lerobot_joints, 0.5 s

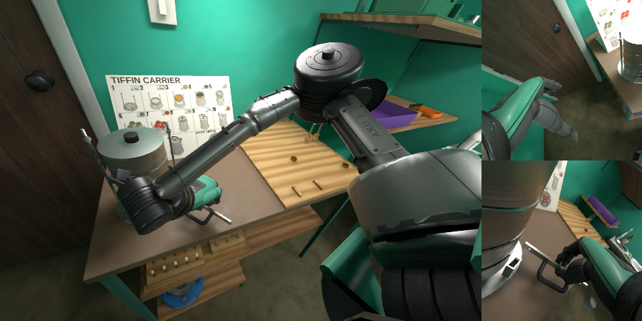R joints 122 28 -122 125 72 -106 156, 430 -164 56, 10 -17 -98, 45 -87 20, 0, tips 15 39 124, 24 54 125, 6 54 125, -10 43 56, -22 42 51. L joints 80 62 -31 125 73 -106 47, 459 244 281, 0 0 -100, -100 0 0, 96, tips 15 12 123, 21 -106 124, 4 -106 125, -13 -107 122, -28 -104 102. Torso joints 186. Base. Head -35 29. Camera 162 -52 442, 60 -50 -62, -56 -82 11
{"right_j1.pos": 122.1, "right_j2.pos": 28.3, "right_j3.pos": -122.0, "right_j4.pos": 125.0, "right_j5.pos": 72.5, "right_j6.pos": -106.3, "right_j7.pos": 156.1, "right_grip.pos": 0, "right_thumb_x.pos": 15.1, "right_thumb_y.pos": 38.7, "right_thumb_z.pos": 124.1, "right_index_x.pos": 23.8, "right_index_y.pos": 54.0, "right_index_z.pos": 125.0, "right_middle_x.pos": 6.3, "right_middle_y.pos": 53.7, "right_middle_z.pos": 124.9, "right_ring_x.pos": -9.7, "right_ring_y.pos": 42.7, "right_ring_z.pos": 56.1, "right_little_x.pos": -22.0, "right_little_y.pos": 41.7, "right_little_z.pos": 50.9, "left_j1.pos": 80.4, "left_j2.pos": 62.3, "left_j3.pos": -31.1, "left_j4.pos": 124.9, "left_j5.pos": 72.7, "left_j6.pos": -106.3, "left_j7.pos": 47.2, "left_grip.pos": 100, "left_thumb_x.pos": 15.1, "left_thumb_y.pos": 12.0, "left_thumb_z.pos": 123.1, "left_index_x.pos": 21.1, "left_index_y.pos": -105.7, "left_index_z.pos": 124.2, "left_middle_x.pos": 4.0, "left_middle_y.pos": -106.2, "left_middle_z.pos": 125.3, "left_ring_x.pos": -12.5, "left_ring_y.pos": -106.9, "left_ring_z.pos": 121.5, "left_little_x.pos": -28.1, "left_little_y.pos": -104.4, "left_little_z.pos": 102.2, "t1.pos": 185.6, "forward.pos": 0.0, "left.pos": 0.0, "turn_left.pos": 0.0, "pan.pos": -35.1, "tilt.pos": 29.4}

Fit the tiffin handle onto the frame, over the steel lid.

{"right_j1.pos": 131.1, "right_j2.pos": 38.7, "right_j3.pos": -116.8, "right_j4.pos": 128.9, "right_j5.pos": 78.8, "right_j6.pos": -104.2, "right_j7.pos": 139.2, "right_grip.pos": 0, "right_thumb_x.pos": 17.0, "right_thumb_y.pos": 54.7, "right_thumb_z.pos": 118.1, "right_index_x.pos": 22.1, "right_index_y.pos": 46.9, "right_index_z.pos": 122.1, "right_middle_x.pos": 5.7, "right_middle_y.pos": 46.4, "right_middle_z.pos": 121.5, "right_ring_x.pos": -9.9, "right_ring_y.pos": 42.3, "right_ring_z.pos": 56.5, "right_little_x.pos": -21.4, "right_little_y.pos": 41.1, "right_little_z.pos": 51.5, "left_j1.pos": 80.8, "left_j2.pos": 62.1, "left_j3.pos": -31.0, "left_j4.pos": 124.9, "left_j5.pos": 72.9, "left_j6.pos": -106.6, "left_j7.pos": 47.2, "left_grip.pos": 100, "left_thumb_x.pos": 15.1, "left_thumb_y.pos": 12.0, "left_thumb_z.pos": 123.1, "left_index_x.pos": 21.1, "left_index_y.pos": -105.7, "left_index_z.pos": 124.2, "left_middle_x.pos": 4.0, "left_middle_y.pos": -106.2, "left_middle_z.pos": 125.3, "left_ring_x.pos": -12.5, "left_ring_y.pos": -106.9, "left_ring_z.pos": 121.5, "left_little_x.pos": -28.1, "left_little_y.pos": -104.4, "left_little_z.pos": 102.2, "t1.pos": 184.2, "forward.pos": 0.0, "left.pos": -0.1, "turn_left.pos": 0.0, "pan.pos": -35.0, "tilt.pos": 29.4}
